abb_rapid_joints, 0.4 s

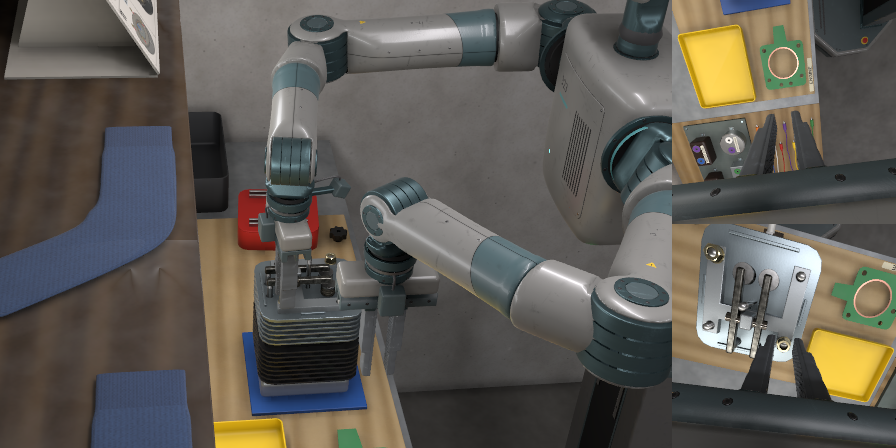R joints 86 9 -92 90 -94 88 -104, 587 52 237, -1 -1 -100, -9 100 -1, 25. L joints 111 62 -108 123 -82 86 -32, 496 337 340, 0 0 -100, -100 0 0, 22. Torso joints 895. Base. Camera 796 1455 1394, -16 -80 -58, -99 15 6
T_ROB_R: MoveAbsJ [85.5,8.9,-91.9,89.5,-94.4,87.9,-104.1], vmax, fine, tool0;
T_ROB_R: g_MoveTo 25.1;
T_ROB_L: MoveAbsJ [110.7,62.2,-107.6,122.5,-82.0,85.7,-31.7], vmax, fine, tool0;
T_ROB_L: g_MoveTo 21.8;
Set_torso [895.3];
Set_base [0.0,0.0,0.0];

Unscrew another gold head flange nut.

T_ROB_R: MoveAbsJ [84.2,9.2,-90.0,89.4,-95.1,89.2,-41.8], vmax, fine, tool0;
Set_base [0.0,-0.1,0.0];
